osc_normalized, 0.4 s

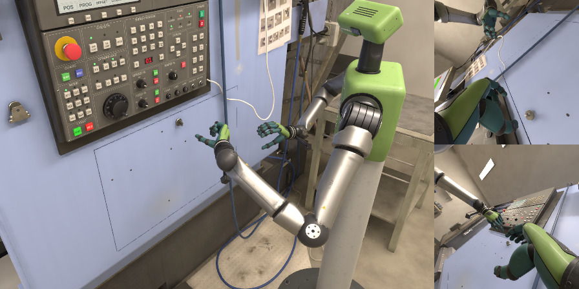R 395 -17 306, 66 68 -31, 3 39 92, 71, tips 15 6 124, 21 92 126, 4 92 125, -12 92 122, -27 87 109. L 563 205 432, 94 -35 0, 35 94 0, 39, tips 15 -9 124, 15 -84 125, 7 -43 74, -10 -41 66, -22 -40 59. Camera 99 1254 1069, 32 -80 -51, -93 -36 -1

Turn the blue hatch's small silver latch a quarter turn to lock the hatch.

[-0.032, -0.152, 0.115, 0.270, 0.181, -0.284, -0.02, 0.000, 0.037, -0.002, 0.000, -0.064, -0.002, 0.000, -0.054, 0.000, 0.000, -0.053, 0.000, 0.001, -0.025, 0.002, 0.000, 0.000, 0.000, 0.000, 0.000, 0.000, 0.18, 0.000, 0.000, 0.000, 0.000, 0.000, 0.000, 0.000, 0.000, 0.000, 0.000, 0.000, 0.000, 0.000, 0.000, 0.000]
